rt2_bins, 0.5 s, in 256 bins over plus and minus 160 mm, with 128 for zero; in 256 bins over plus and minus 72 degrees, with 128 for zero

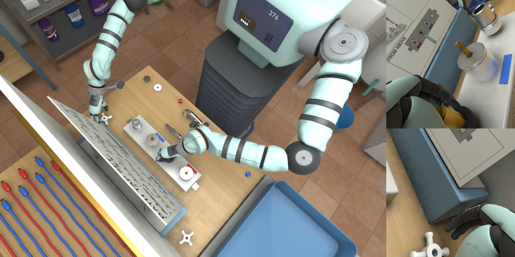R 594 -249 39, 0 0 -100, 89 46 0, 51, tips 13 7 105, 20 71 105, 5 71 105. L 518 62 58, 5 0 -100, -84 54 -4, 35, tips 13 -12 104, 20 -60 106, 5 -59 105. Base. Camera 653 234 881, -32 -22 -92, -71 70 9

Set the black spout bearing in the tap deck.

0 128 128 128 128 128 128 93 128 128 128 128 128 128 128 128 128 128 128 122 128 128 128 193 128 128 128 128 128 128 128 128 128 128 128 128
